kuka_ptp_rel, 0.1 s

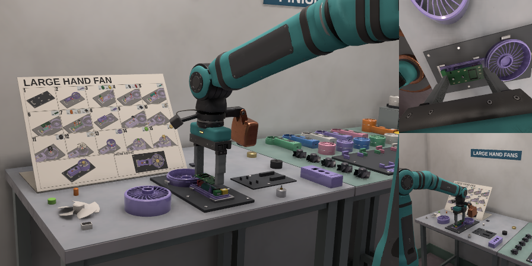R joints -28 -7 119 0 69 95, 498 237 53, 0 0 -100, 92 39 0, 79. Camera -557 429 373, 97 -15 -20, -15 -99 2

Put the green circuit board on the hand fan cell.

PTP_REL {A1 0.03, A2 0.05, A3 0.00, A4 0.00, A5 -0.05, A6 -0.03}
GRIP(69.9)
